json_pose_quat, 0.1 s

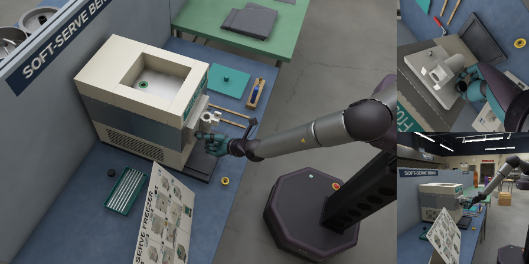R 654 283 254, 100 8 -1, 2 -33 -94, 9, tips 3 29 125, 28 60 125, 6 45 71, -10 42 62, -21 41 56. Base. Camera 443 847 1188, 20 -51 -83, -90 -42 4
{"arm": {"position": [0.654, 0.283, 0.254], "rotation": [0.430, -0.597, 0.385, -0.557], "gripper": 0.009, "thumb": [0.003, 0.029, 0.125], "index": [0.028, 0.060, 0.125], "middle": [0.006, 0.045, 0.071], "ring": [-0.010, 0.042, 0.062], "little": [-0.021, 0.041, 0.056]}, "base": [0.000, 0.000, 0.000]}

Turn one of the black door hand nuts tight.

{"arm": {"position": [0.654, 0.282, 0.254], "rotation": [0.431, -0.596, 0.386, -0.557], "gripper": 0.000, "thumb": [0.018, 0.043, 0.121], "index": [0.020, 0.048, 0.120], "middle": [0.006, 0.045, 0.070], "ring": [-0.010, 0.041, 0.061], "little": [-0.021, 0.041, 0.055]}}
